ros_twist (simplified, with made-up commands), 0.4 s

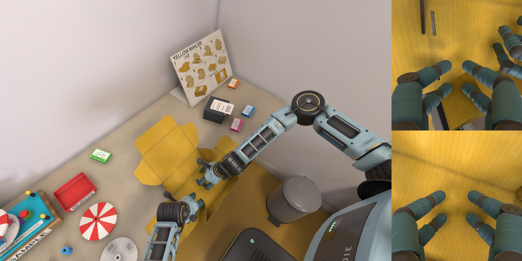R 507 -33 806, 39 15 -91, 36 -93 0, 29, tips 19 -22 131, 19 23 131, -19 22 131, -19 -23 131. L 454 91 828, 1 -43 -90, 2 -90 43, 13, tips 19 15 131, 19 -15 131, -19 -14 131, -19 16 132. Base. Camera 331 249 1595, 38 -46 -80, -75 -66 3

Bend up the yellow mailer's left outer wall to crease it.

right_twist: {linear: {x: 0.000, y: 0.001, z: 0.000}, angular: {x: 0.00, y: 0.00, z: 0.00}}
right_gripper: {position: 0.029}
right_thumb: {thumb_x: 0.000, thumb_y: 0.000, thumb_z: 0.000}
right_index: {index_x: 0.000, index_y: 0.000, index_z: 0.000}
right_middle: {middle_x: 0.000, middle_y: 0.003, middle_z: 0.000}
right_ring: {ring_x: 0.000, ring_y: 0.000, ring_z: 0.000}
left_twist: {linear: {x: 0.015, y: 0.041, z: 0.007}, angular: {x: -0.15, y: -0.15, z: 0.09}}
left_gripper: {position: 0.013}
left_thumb: {thumb_x: 0.000, thumb_y: 0.000, thumb_z: 0.000}
left_index: {index_x: 0.000, index_y: 0.000, index_z: 0.000}
left_middle: {middle_x: 0.000, middle_y: 0.000, middle_z: 0.000}
left_ring: {ring_x: 0.000, ring_y: -0.004, ring_z: -0.001}
cmd_vel: {linear: {x: 0.000, y: 0.000}, angular: {z: 0.000}}
